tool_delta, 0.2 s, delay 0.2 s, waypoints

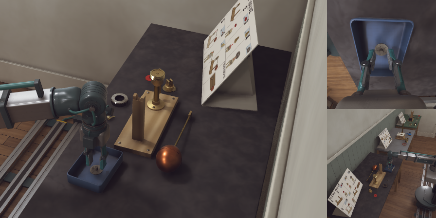R -138 1053 1053, 0 100 0, 95 0 -30, 29. Camera 1092, 3 63 78, 100 -5 0

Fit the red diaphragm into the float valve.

R530500481500500499499
